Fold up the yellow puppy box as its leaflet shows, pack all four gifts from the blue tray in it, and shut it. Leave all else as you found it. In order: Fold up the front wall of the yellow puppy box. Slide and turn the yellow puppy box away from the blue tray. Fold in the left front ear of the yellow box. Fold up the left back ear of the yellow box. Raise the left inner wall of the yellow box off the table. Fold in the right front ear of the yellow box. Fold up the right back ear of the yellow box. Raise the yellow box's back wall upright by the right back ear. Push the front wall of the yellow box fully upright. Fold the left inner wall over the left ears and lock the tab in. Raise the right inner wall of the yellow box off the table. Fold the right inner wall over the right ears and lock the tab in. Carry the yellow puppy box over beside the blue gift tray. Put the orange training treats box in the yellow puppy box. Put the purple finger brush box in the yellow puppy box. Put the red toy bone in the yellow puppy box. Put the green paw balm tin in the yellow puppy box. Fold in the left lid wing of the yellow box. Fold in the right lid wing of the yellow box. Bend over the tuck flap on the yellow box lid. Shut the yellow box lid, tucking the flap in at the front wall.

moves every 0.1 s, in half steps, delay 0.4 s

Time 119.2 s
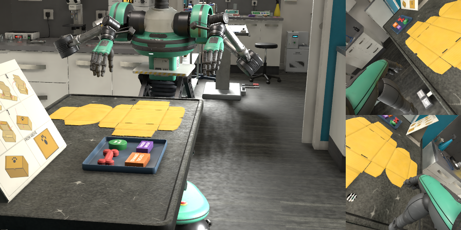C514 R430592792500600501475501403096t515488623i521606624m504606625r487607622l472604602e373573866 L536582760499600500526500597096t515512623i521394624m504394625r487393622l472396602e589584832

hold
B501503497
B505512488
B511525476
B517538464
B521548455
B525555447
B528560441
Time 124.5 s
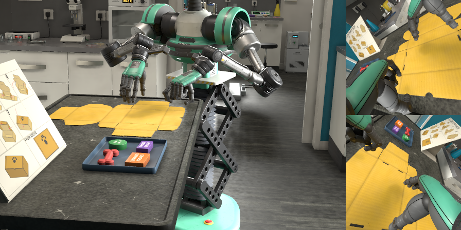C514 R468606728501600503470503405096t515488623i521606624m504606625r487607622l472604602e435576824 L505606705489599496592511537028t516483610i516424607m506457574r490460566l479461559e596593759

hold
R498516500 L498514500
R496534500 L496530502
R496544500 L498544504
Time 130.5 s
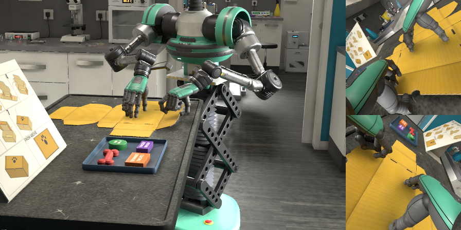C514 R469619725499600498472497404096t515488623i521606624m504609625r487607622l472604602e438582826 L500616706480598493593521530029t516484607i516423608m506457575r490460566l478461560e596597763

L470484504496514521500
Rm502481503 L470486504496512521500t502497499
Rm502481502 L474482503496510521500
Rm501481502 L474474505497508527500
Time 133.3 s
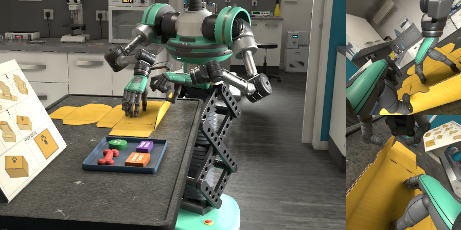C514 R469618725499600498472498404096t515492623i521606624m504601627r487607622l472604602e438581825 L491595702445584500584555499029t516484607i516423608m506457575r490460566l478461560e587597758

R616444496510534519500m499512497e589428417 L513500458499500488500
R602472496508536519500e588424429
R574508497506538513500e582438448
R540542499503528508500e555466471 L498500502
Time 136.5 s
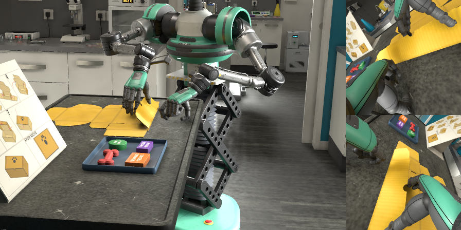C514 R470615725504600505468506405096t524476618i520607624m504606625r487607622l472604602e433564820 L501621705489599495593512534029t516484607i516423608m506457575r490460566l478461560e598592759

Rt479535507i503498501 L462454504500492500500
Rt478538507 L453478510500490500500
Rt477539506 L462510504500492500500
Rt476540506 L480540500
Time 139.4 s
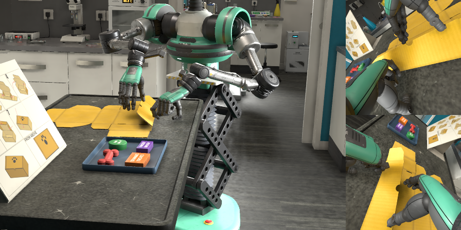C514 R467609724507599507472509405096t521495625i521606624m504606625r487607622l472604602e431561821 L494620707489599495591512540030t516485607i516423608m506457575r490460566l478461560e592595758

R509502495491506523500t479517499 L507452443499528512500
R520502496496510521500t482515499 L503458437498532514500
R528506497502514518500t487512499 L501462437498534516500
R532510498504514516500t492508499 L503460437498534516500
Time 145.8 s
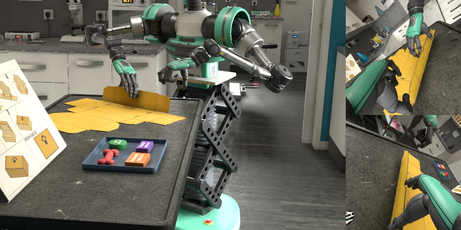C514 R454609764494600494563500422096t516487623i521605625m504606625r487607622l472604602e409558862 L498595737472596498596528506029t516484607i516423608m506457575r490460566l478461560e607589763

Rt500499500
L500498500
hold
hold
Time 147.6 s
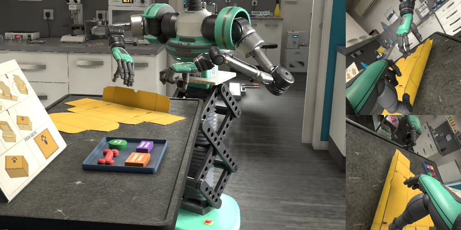C514 R447597761482597483567499425096t515488623i521606624m504606625r487607622l472604602e408553864 L497597742456590501590544499029t516484607i516423608m506457575r490460566l478461560e611595773

R503594506e504530504 L479526494501502510500
R505592507e504524504 L477526493499502510500
R505574507 L479526492499502510500
R505550505 L481524494501502508500
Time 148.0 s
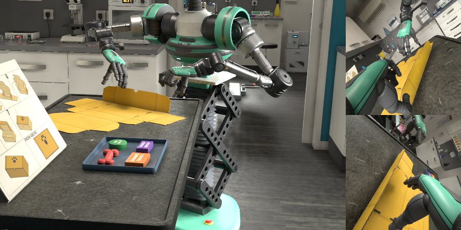C514 R441603760481595476577500437096t515488623i521606624m504606625r487607622l472604602e408556866 L495601742449586502586551497029t516484607i516423608m506457575r490460566l478461560e609598776

R504524504 L488516497501502506500
R502508502
Ri501500500
Ri502500500
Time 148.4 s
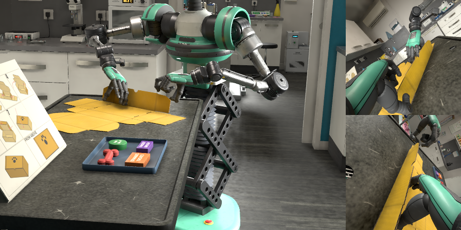C514 R442619762481595476577500437096t515488623i521606624m504606625r487607622l472604602e409560866 L490606740444583503583556496029t516484607i516423608m506457575r490460566l478461560e605601778

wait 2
Rt502501500
Ri503499501 L500500498
Rt502501501
hold
Rt502502501
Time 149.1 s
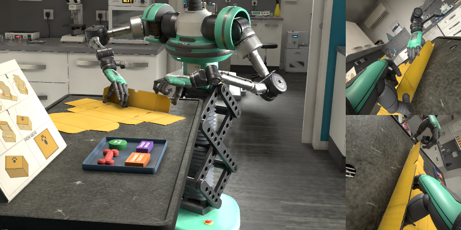C514 R442619762481595476577499436096t514487623i520606624m504606625r487607622l472604602e409561867 L489607740443582503582557496029t516484607i516423608m506457575r490460566l478461560e605602778

Ri502500500
hold
R500508502 L491496491500504500500
R500514502 L475488473500510500500
R500516500t502503501 L464486466500518500500
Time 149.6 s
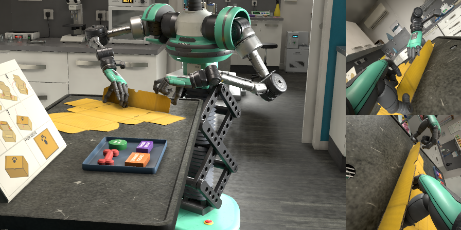C514 R442619762481595475577499436096t515487623i521605624m504606625r487607622l472604602e409561867 L489607740443582503582557496029t516484607i516423608m506457575r490460566l478461560e605602778

L463488474500522500500
Ri503501500 L468492486500524500500
R498516502 L471492489502526500500t500499500
Rt503504501 L471492493502526500500
Rt503504501i503501500 L470492498500524500500
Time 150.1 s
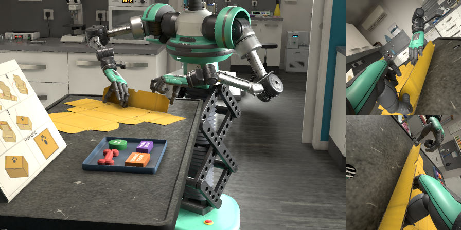C514 R442619762481595475577499436096t515487622i521605624m504606625r487607622l472604602e409561867 L485605736443582508581557489029t516484607i516423608m506457575r490460566l478461560e596602770

Rt503504501 L468494504500524500500
L468496506500524500500
Rt503505501 L465496514500524500500
L461496529500524498500
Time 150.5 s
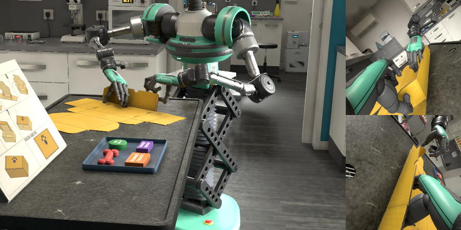C514 R442619762481595475577499436096t515487622i521606624m504606625r487607622l472604602e409561867 L479603735445582518578558475029t517484607i516423608m506457575r490460566l478461560e586601763

Rt504506502 L461498545500524500500
R502516500502500500500t503505501 L468500554500524500500
Rt503504501 L481506557500518500500t500500499
L492510551500510500500
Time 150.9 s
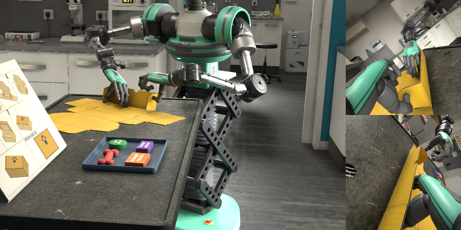C514 R442619762481595475577499436096t515487622i521606624m504606625r487607622l472604602e409561867 L473602737449582526573557462029t516484607i516423608m506457575r490460566l478461560e577599759

Rt504504501i502499501 L499514544
L504514534
L505512524
Ri502498501
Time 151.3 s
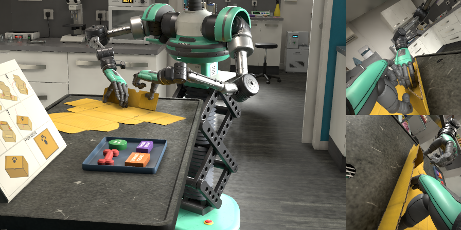C514 R442619762480595476577500436096t515488622i521607624m504606625r487607622l472604602e409561867 L468602748454582533567557452028t516483607i516423608m506457575r490460566l478461560e572600760

R500508498 L500496486
R497494494i502497501 L499484456
R491486479505502495500 L501458437
R483486462513506488500 L507428439
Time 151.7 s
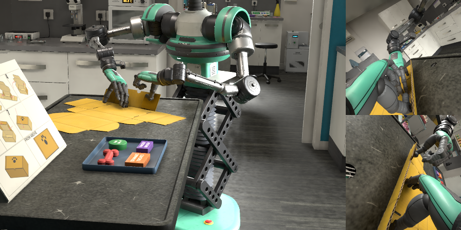C514 R442619762480595475577499436096t515488622i521607624m504606625r487607622l472604602e409561867 L469605755454582533566557451028t516483606i516423608m506457575r490460566l478461560e575602762

R480488450520510482500t498498500i499500500 L517428436495498495500t500501500
R482492448522512479500t497497500i498501500 L524462417486496488500
R482492446522512479500t497497500i498501500 L528496398478496482500
R480494446522512479500i499501500 L529508392473496479500
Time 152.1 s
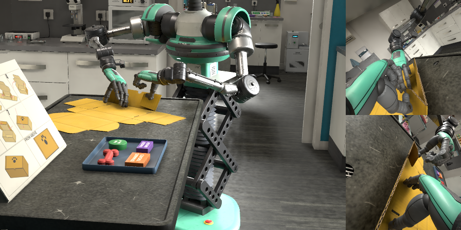C514 R441618759482596478576500436096t518491623i523604625m504606625r487607622l472604602e409561862 L469599747454582534566557452028t516483606i516423608m506457575r490460566l478461560e572598757

R485502457516508484500 L516522397475496477500
R491518479509504491500 L491540406477498477500
R498526496 L470558415481500476500
L458564418481500476500
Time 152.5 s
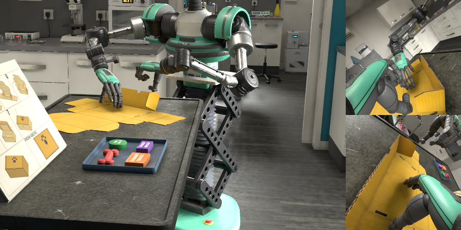C514 R437617751493599492572500430096t516488623i521605624m504606625r487607622l472604602e412561852 L473593732459587526571549449029t516483607i516423608m506457575r490460566l478461560e570591750

L459574428481500478500
R500508502 L467584441484500482500
L477582462488500487500
Rm500500501 L488566481
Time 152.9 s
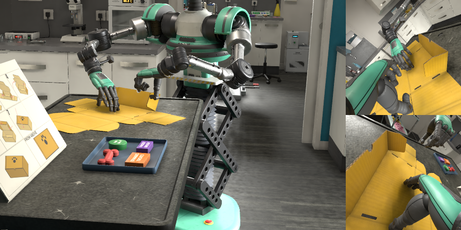C514 R436619745501600500569499428096t515488623i521606624m504606625r487607622l472604602e415563844 L472602710475596511578527443029t516484607i516423608m506457575r490460566l478461560e557578743

L495542495
L500520500
hold
R500508500502500502500
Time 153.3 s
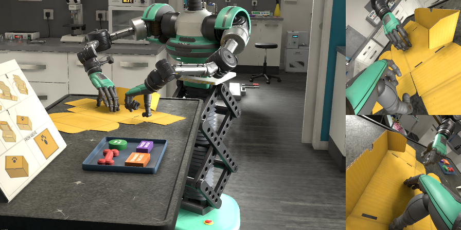C514 R436619745501600499569499428096t515488623i521606624m504606625r487607622l472604602e415563844 L467617699486599502580513441029t516484607i516423608m506457575r490460566l478461560e543571744

hold
Lt501500500
hold
hold
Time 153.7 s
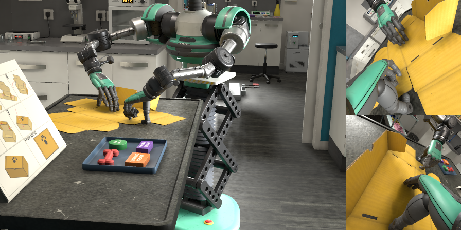C514 R436619745501600499569499427096t515488623i521606624m504606625r487607622l472604602e415563844 L466620699486599501580512441029t516483607i516423608m506457575r490460566l478461560e543572744

hold
hold
Rt500500499 Lt501501500
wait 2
R500516502t500500501e500496498 L492504501
R500522502 L486504504
R500522502 L481504506
L481504508
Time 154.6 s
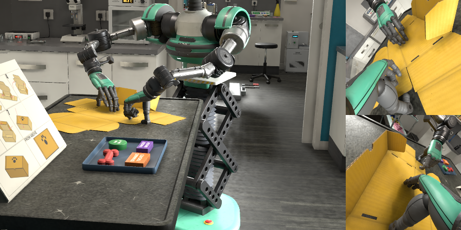C514 R436619745501600499569499427096t515488622i521606624m504606625r487607622l472604602e415563844 L466620699486599501580512441029t516483607i516423608m506457575r490460566l478461560e544572744

L485504506
L489502505t499498500
R498522502 L489498505
Rt501502501m500502501 L489492505t498497499
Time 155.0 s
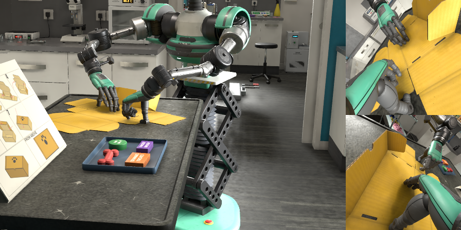C514 R436619745501600498569498427096t515487623i521606624m504606625r487607622l472604602e415563844 L465620700486599501580512442031t517485607i516423608m506457575r490460566l478461560e541570745

L489484505504500504500t498496498
Rt501503501m500503501 L489478505507500507500t497495498
L487474506507502511500t497494497
L483472508507502511500
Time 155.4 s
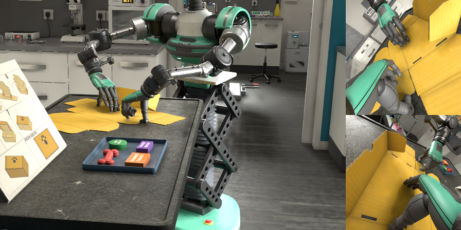C514 R436619745501600498569498427096t515486623i521606624m504605625r487607622l472604602e415563844 L464620700486599501580512442032t517487608i516423608m506457575r490460566l478461560e541571745

Rm499503501 L481472510512502515500t497494497
L481474510514500518500t498494497
Rt500503501 L496490500507500507500t498494497
Rm500504500 L511510489495502491500
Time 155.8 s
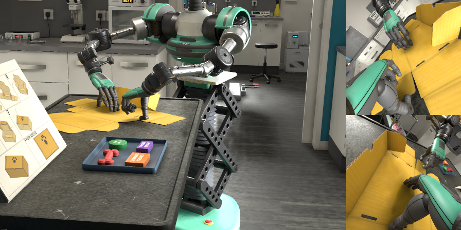C514 R436619745501600498569498427096t515487623i521606624m504605625r487607622l472604602e415563844 L464615700482598504580517442031t517486608i516423608m506457575r490460566l478461560e542570744

Rt501503501 L514536484488502481500
L511550489486500482500t500501500
L505546495490500487500t501504502
L498530500
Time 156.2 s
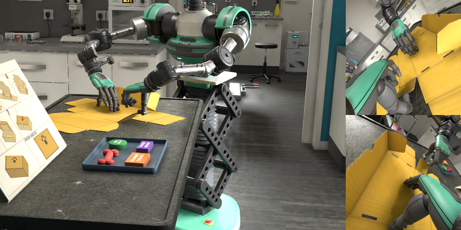C514 R436619745501600498569498427096t515487623i521606624m504606625r487607622l472604602e415563844 L464611700476597509578525443026t515481606i516423608m506457575r490460566l478461560e543570744

L485512506t501503501
L477506513
Rt500502500m499502501 L481494510502500502500
L490484503505500505500
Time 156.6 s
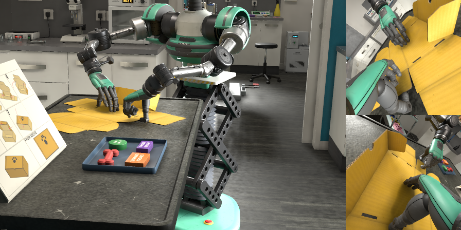C514 R436619746501600498569498427096t515488623i521606624m504607625r487607622l472604602e415563844 L466619699486599501580512441027t515482606i516423608m506457575r490460566l478461560e542571744

L494472499507500509500
Rt500503501 L494468501509500511500
Rt500504501 L492472503512500515500
Rt500505501 L492478503512500517500
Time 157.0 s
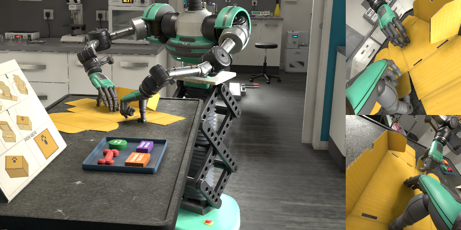C514 R436619745501600498569498427096t515488623i521606624m504607625r487607622l472604602e415563844 L463619701485599502580514441029t516484607i516423608m506457575r490460566l478461560e541571745

L492482501512500517500
Rt500506501 L492482501512500517500
Rt500505501 L486484500511498521500
Rt500504500 L484490498507496521500
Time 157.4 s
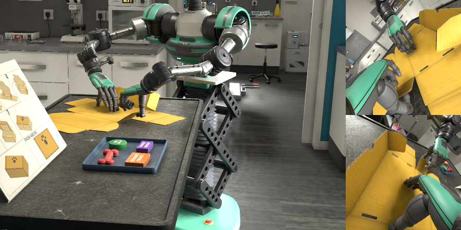C514 R436619745501600498569498427096t515487622i521606624m504607625r487607622l472604602e415563844 L461613702477597508578523443029t516484607i516423608m506457575r490460566l478461560e541571744

L485496496502496516500t500499500
Rm499500501 L494502497
hold
Rt500503501 Lt500499499
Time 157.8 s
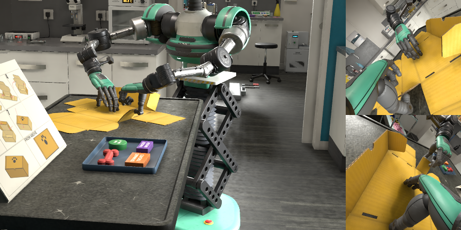C514 R435619746501600499569498427096t515489623i521606624m504608625r487607622l472604602e415563844 L459609703462592515574539446029t516484607i516423608m506457575r490460566l478461560e542572745

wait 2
Lt499500500
L496504496
Lt499501500
hold
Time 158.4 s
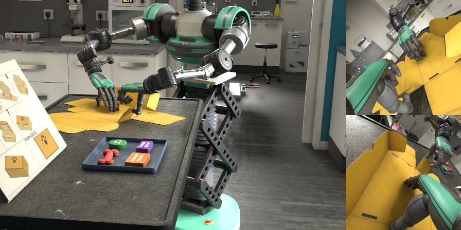C514 R436619745501600498569498427096t515488622i521606624m504606625r487607622l472604602e415563844 L458609703460590514574541446028t517483606i516423608m506457575r490460566l478461560e543573745

L498504498
hold
hold
hold
L491498495503498510500
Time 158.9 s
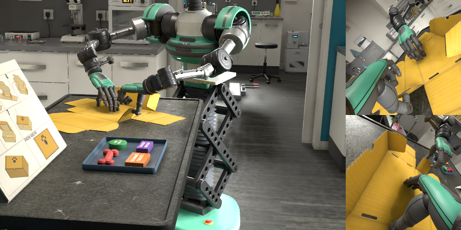C514 R436619745501600498569498427096t515489622i521606624m504606625r487607622l472604602e415563844 L458609703460590514574541446029t516484607i516423608m506457575r490460566l478461560e542573745

L481494496502496518500
L467488508502496516500
Rm499501500 L454484518499498506500e493504505
L443490525498500496500
L441502527493500491500
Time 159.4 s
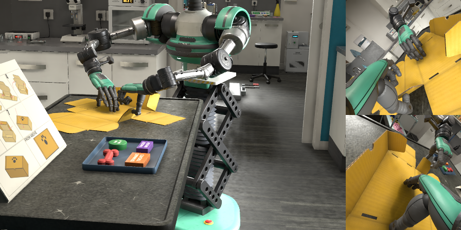C514 R436619745501600498569498427096t515489622i521606624m504606625r487607622l472604602e415563844 L457609702456589515572545448029t516484607i516423608m506457575r490460566l478461560e542574746

Rm500501501 L441520531488500483500
L447534530481500476500t501500500
L455548526478500470500
L466554518479500472500
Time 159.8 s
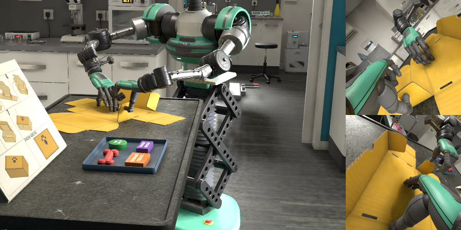C514 R436619745501600499569499427096t515489622i521606624m504606625r487607622l472604602e415563844 L448606706453587513572546448029t516484607i516423608m506457575r490460566l478461560e538573747

L481538508488500483500
L494516501
L507488491505500507500
L516474484510500515500t499500500
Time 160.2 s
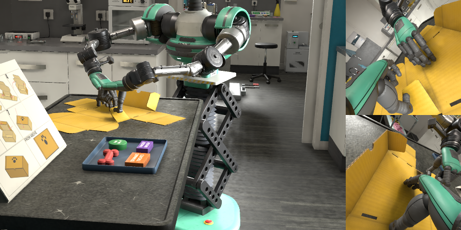C514 R436619745501600499569498427096t515489622i521606624m504607625r487607622l472604602e415563844 L439612712466594504577530443029t516484607i516423608m506457575r490460566l478461560e532571749

L522466481514500518500
L522460483514500516500
L526438485509500511500
Rm499500501 L536416484
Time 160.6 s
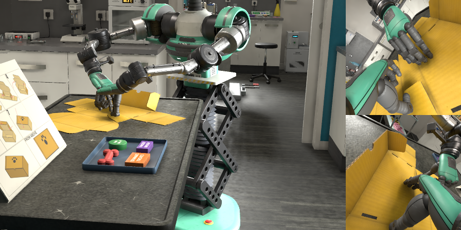C514 R436619745501600499569498427096t515489623i521606624m504607625r487607622l472604602e415563844 L438615713470595500578524442029t517484607i516423608m506457575r490460566l478461560e531571750

L562438481504500496500
L586476478505502489500
L598504474504504485500e564508478
L598506476504504485500
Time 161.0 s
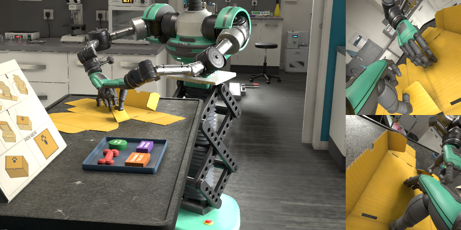C514 R436619745501600499569498427096t515489623i521606624m504607625r487607622l472604602e415563844 L443604710461592507575536445029t516484607i516423608m506457575r490460566l478461560e538573747

Rm500500501 L598512478504504483500
L597518485502504484500
L596530493500502482500
L593540499498502482500
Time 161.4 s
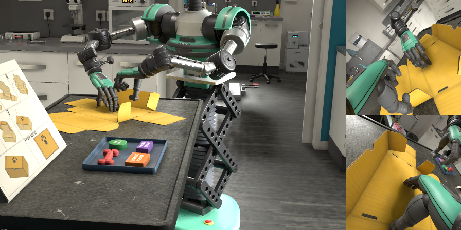C514 R436619745501600499569498427096t515489622i521606624m504607625r487607622l472604602e415563844 L457598707466594508576533444029t516484607i516423608m506457575r490460566l478461560e547574744

L591546503498502482500
L587548504498502482500
L573558503498502486500
L553568502499502490500
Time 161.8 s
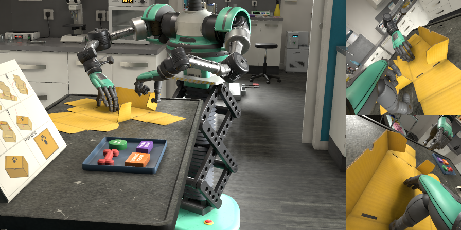C514 R436619745501600499569498427096t515489622i521606624m504607625r487607622l472604602e415563844 L478601704477597509578524443029t516484607i516423608m506457575r490460566l478461560e560577742

L526566501
L508552499
L498530498500500498500
L498514496
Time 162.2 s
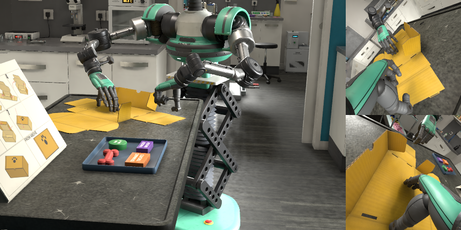C514 R436619745501600499569498427096t515489622i521606624m504607625r487607622l472604602e415563844 L497613705488599507580514441029t516484607i516423608m506457575r490460566l478461560e575583745

hold
hold
hold
Rm500499501
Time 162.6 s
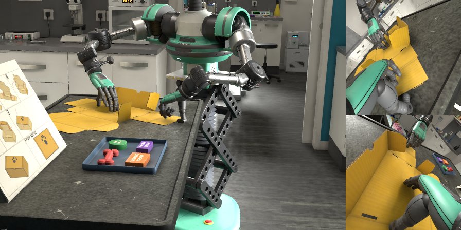C514 R436619745501600499569498427096t515489622i521606624m504607625r487607622l472604602e415563844 L499621706490599506580512441029t516484607i516423608m506457575r490460566l478461560e576584746

Lt501501500
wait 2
L498508498
L496508498
R500524500 L490508501
R500526500 L485508506502502500500
Rt501503501 L479508511
Rt501504501 L477508511t499500500
L483506508
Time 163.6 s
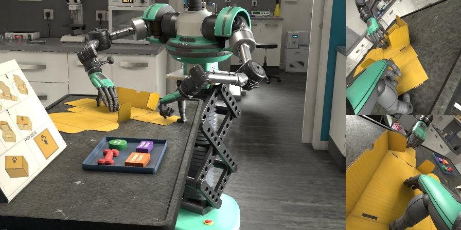C514 R436619745501600499569498427096t515489622i521606624m504607625r487607622l472604602e415563844 L499621705491599506580511441029t516484607i516423608m506457575r490460566l478461560e575584746

R500526502 L485506506t499498500
L486500504
Rm500501502 L488494503504500504500t499496499
Rt500504501 L489486505505500505500t498495498
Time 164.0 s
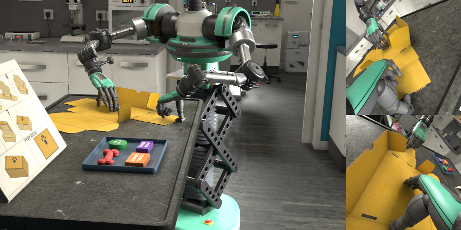C514 R436619745501600498569498427096t515488622i521606624m504606625r487607622l472604602e415563844 L497620707491599506580511441031t517486607i516423608m506457575r490460566l478461560e574584746

L487478506507502509500t498494497
L483472508507502511500t498493497
Rm499502501 L479470509509500511500t498492496
L477470513512500513500t497491496
